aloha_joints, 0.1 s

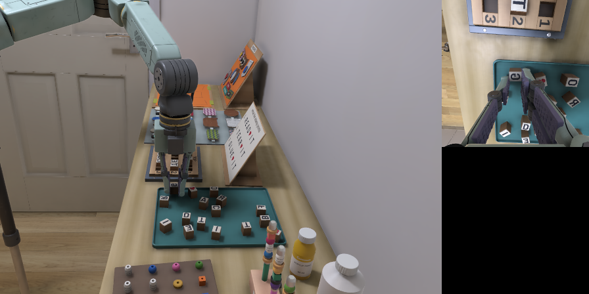R joints -69 105 106 115 82 70 -158, 655 112 37, 0 0 -100, 90 43 0, 18. Torso joints 610. Base. Camera 942 -554 493, -24 86 -44, 95 30 6
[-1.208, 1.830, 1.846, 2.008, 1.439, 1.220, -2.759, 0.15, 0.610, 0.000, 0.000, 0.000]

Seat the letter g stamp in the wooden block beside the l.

[-1.216, 1.851, 1.818, 2.011, 1.409, 1.238, -2.750, 0.08, 0.610, 0.000, 0.000, 0.000]
